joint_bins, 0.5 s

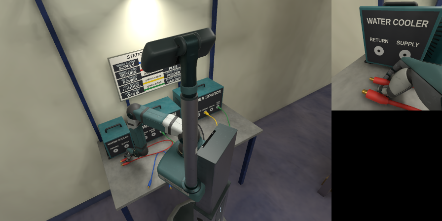R joints -8 76 107 -55 50, 585 107 864, 33 51 -79, 86 -50 4, 11, tips 18 28 125, 15 65 126, 6 43 74. Torso joints 840. Base. Camera -307 553 1977, 54 -60 -59, -78 -61 -10

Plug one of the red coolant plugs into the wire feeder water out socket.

128 128 128 128 128 0 129 134 127 130 119 126 128 128 127 128 128 128 128
